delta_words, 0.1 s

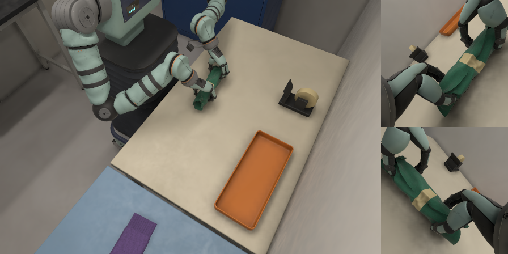R 47 848 663, 2 100 8, 97 0 -25, 41, tips 14 10 105, 18 65 106, 4 62 105. L 101 848 779, -5 100 -7, -81 0 59, 36, tips 13 -14 105, 18 -64 106, 4 -62 105. Base. Camera 883, -1 85 52, 100 1 0

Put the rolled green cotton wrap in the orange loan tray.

R up 5 away 1 tipaway 0 close 28t500519497i500487498m500494498 L up 5 away 1 tipaway 0 close 12t500492499i500508499m500503500
